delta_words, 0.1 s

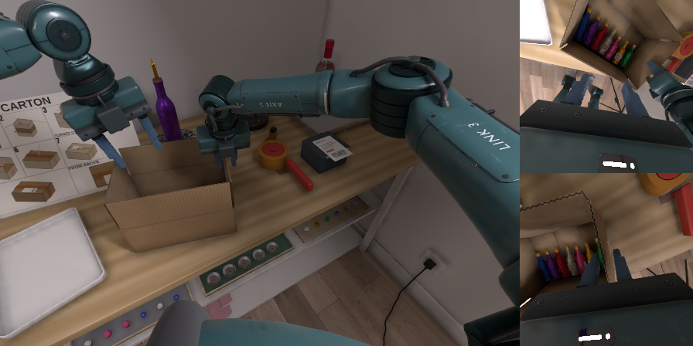R -85 426 482, -5 97 24, 97 -1 24, 26. L -225 297 366, 13 99 9, 82 -16 55, 60. Base. Head -15 44. Camera 1336, 0 69 72, 100 0 0

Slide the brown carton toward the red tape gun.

R right 0 close 26 L right 0 B500500500
